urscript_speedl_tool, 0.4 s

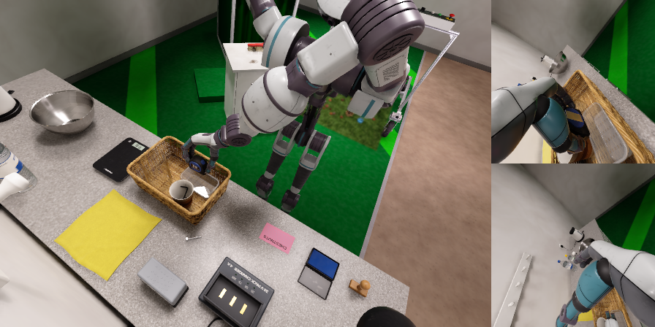R -122 209 781, -48 30 -83, -73 38 56, 119, tips 21 -14 152, 30 130 154, 6 130 155. L -106 742 581, -24 94 -26, 83 6 -55, 66, tips 21 -11 153, 29 -98 154, 5 -96 154. Camera 916, 8 78 62, 99 -10 0

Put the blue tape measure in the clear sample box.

speedl(in_tool([0.000, 0.000, 0.000, 0.00, 0.00, 0.00]), a=5) # right
rq_move(0) # right
set_thumb([0.000, 0.000, 0.000]) # right
set_index([0.000, 0.000, 0.000]) # right
set_middle([0.000, 0.000, 0.000]) # right
speedl(in_tool([0.048, 0.021, 0.123, 0.02, -0.01, -0.01]), a=5) # left
rq_move(147) # left
set_thumb([0.000, 0.000, 0.000]) # left
set_index([0.000, 0.000, 0.000]) # left
set_middle([0.000, 0.000, 0.000]) # left
